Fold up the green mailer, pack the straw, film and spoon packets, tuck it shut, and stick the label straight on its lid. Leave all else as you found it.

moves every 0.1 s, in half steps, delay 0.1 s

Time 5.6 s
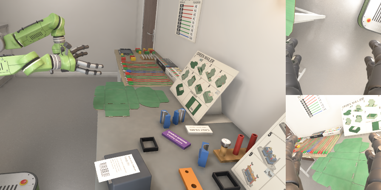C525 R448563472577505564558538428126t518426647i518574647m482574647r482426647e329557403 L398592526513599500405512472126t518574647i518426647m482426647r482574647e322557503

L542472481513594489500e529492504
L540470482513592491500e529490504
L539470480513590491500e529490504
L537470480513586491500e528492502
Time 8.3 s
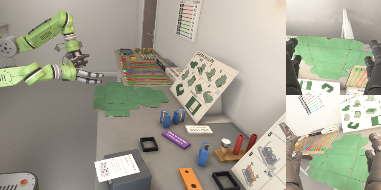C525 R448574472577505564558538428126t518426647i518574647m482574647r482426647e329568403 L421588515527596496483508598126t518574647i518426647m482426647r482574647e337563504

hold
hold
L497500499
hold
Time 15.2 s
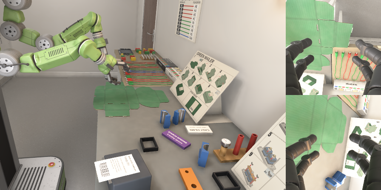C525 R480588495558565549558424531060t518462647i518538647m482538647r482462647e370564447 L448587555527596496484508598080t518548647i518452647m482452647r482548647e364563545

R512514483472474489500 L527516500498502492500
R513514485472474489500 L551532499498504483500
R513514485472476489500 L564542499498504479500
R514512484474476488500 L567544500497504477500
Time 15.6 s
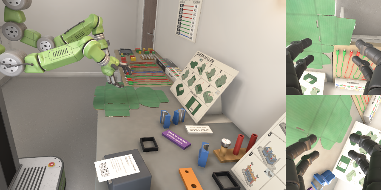C525 R483591491554570546542430558060t518462647i518538647m482538647r482462647e376564447 L456592555533594495486510599080t518548647i518452647m482452647r482548647e367567546

R512512483474474488500 L567544500497504477500
R509512482474474488500 L564544499497504477500
R512512483472474489500 L564542499497506477500
R512516483472474489500 L566542498497506477500
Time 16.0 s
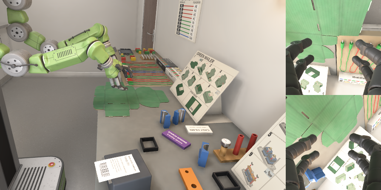C525 R486594487552574543523440576060t518462647i518538647m482538647r482462647e380564447 L470601555546589492491514599080t518548647i518452647m482452647r482548647e370571547

R514516484471474487500 L567544500497504475500
R514520484471476487500 L563542500497502477500
R515522486474476488500 L538526501499502485500
R515526486474474488500 L513508500
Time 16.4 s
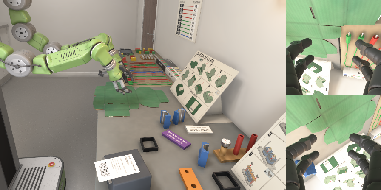C525 R490598484551577537504455589060t518462647i518538647m482538647r482462647e383565448 L484610555557581488496517599080t518548647i518452647m482452647r482548647e373573547

R520528486472474489500
R521536488472474489500
R524542490471476487500 L497498499499500498500
R524544490474478488500
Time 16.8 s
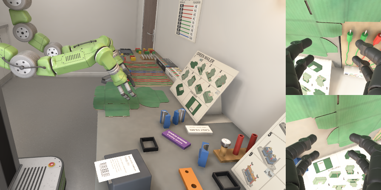C525 R494604482551580533486471594060t518462647i518538647m482538647r482462647e386565448 L484610555559580488497517599080t518548647i518452647m482452647r482548647e373574547

R515528495485486492500
R505508497494494496500
hold
hold
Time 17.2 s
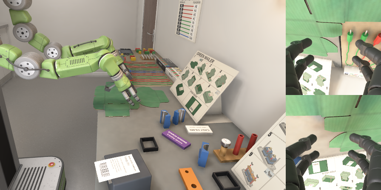C525 R498610480552581528473484595060t518462647i518538647m482538647r482462647e389567449 L485610555559580488497517598080t518548647i518452647m482452647r482548647e373574547

hold
hold
R497498499
L497498499
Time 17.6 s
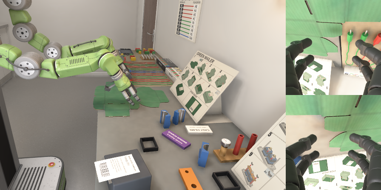C525 R497610480552581528474484595060t518462647i518538647m482538647r482462647e389567449 L484610555559580488497517598080t518548647i518452647m482452647r482548647e373574547

L497496499
hold
hold
hold
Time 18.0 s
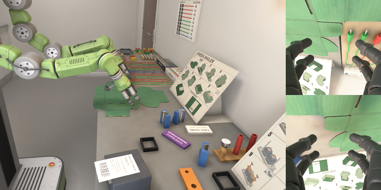C525 R497610480552581528474484595060t518462647i518538647m482538647r482462647e389567449 L484610555559580488497517598080t518548647i518452647m482452647r482548647e373574547

R496516502 L497516499
R494534501 L497534499
R494544501 L496544500
R490538498 L492540502
R476524496 L477526498
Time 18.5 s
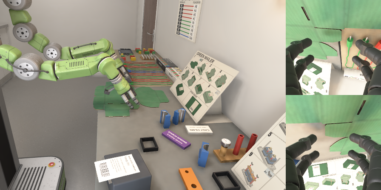C525 R497617481552581528474483595060t518462647i518538647m482538647r482462647e387569449 L484617555559580488497517599080t518548647i518452647m482452647r482548647e372575547

R459510494 L459512494
R446500491 L445502492
R439498490 L439502490500498500500
R442498491 L439502490
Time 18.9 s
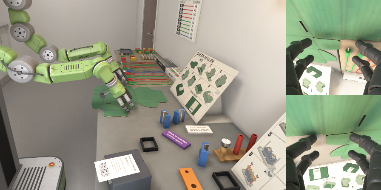C525 R488619479552581528474484595060t518462647i518538647m482538647r482462647e378572447 L476619554559580488497517599080t518548646i518452647m482452647r482548647e362579545

R447500493 L445502489
R456502493500498500500 L456502493
R468500494 L468500494
R483500497 L481500498
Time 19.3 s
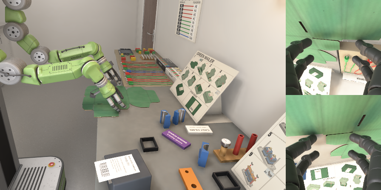C525 R478619477552580529473484595060t518462647i518538647m482538647r482462647e369573446 L466620552559580489496517599080t518548646i518452647m482452647r482548647e353581544

hold
hold
hold
R497498499
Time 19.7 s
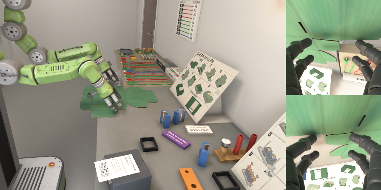C525 R477619477552580529473484595060t518462647i518538647m482538647r482462647e369573446 L464620552559580489496517599080t518548646i518452647m482452647r482548647e353581543

R499494498501500502500 L499496498
R509476500506504504500 L501480497
R521460501511506508500 L498464492502500499500
R530464501518510513500 L472468471505496497500
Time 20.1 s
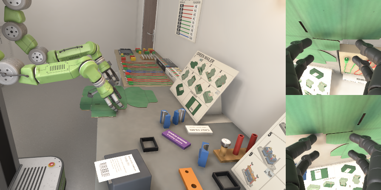C525 R478618477551581530474482595060t518462647i518538647m482538647r482462647e370572446 L465619552559580489496517599080t518548646i518452647m482452647r482548647e353581543

R533478499523514520500 L440484447510492497500
R532488497526518521500 L420494433513490496500
R530488497529518522500 L418496429513490496500
R530490497529516522500 L418500429513490496500
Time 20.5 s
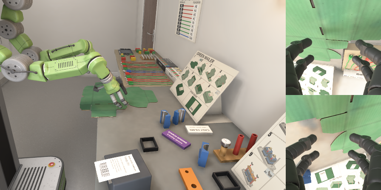C525 R485612478544581538489463592060t518462647i518538647m482538647r482462647e382567446 L453614541561579498491509599080t518548646i518452647m482452647r482548647e337581540

R532490497528516520500 L420500428513490494500
R533492499528516520500 L427504425511492495500
R533492499529516522500 L439510421508494498500
R533492499527516522500 L455520413504496500500
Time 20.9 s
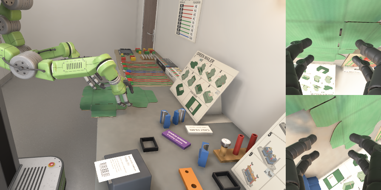C525 R491611478537579548504447585060t518462647i518538647m482538647r482462647e390564444 L440614528564577508485502599080t518548646i518452647m482452647r482548647e327581543

R532494497526518521500 L470526412
R531498500528518520500 L485526438
R530504503526516521500 L493524472
R522520509518510513500 L497522495
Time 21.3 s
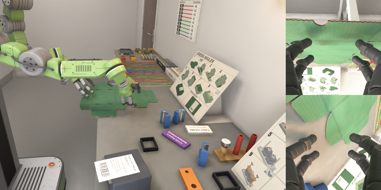C525 R499610478531573561525432569060t518462647i518538647m482538647r482462647e404558442 L433619512564576512483499598080t518548646i518452647m482452647r482548647e328581545

R513534518507506505500 L498522501
R510530533503502501500 L496514502
R512510547
R516500555 L498500501i500499499
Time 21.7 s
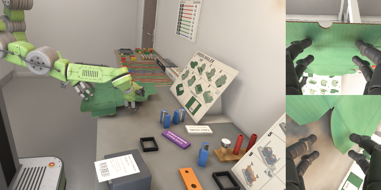C525 R502616483529571564531430564060t518462647i518538647m482538647r482462647e408558443 L433623511564576511483500599080t518548646i518452647m482452647r482548647e328581545

R515496553 L500496500
R507490541504500494500 L505474502
R498482528510500488500 L515450504
R493486512 L538456506
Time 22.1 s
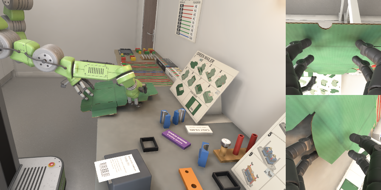C525 R505615493531569565529428563060t518462647i518538647m482538647r482462647e409558447 L434619512564576511483500599081t518548647i518452646m482452647r482548647e329581544

L563478509i500501500
L575496512
L575504512
L549514509
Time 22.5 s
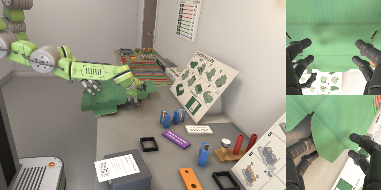C525 R504613494533567567527425561060t518462647i518538647m482538647r482462647e408558447 L447616514563577511483500599080t518548647i518452646m482452647r482548647e340581539

L520522504
L500526500
R492494502504500498500 L496524500
R488484508513500489500 L496518500i500500501
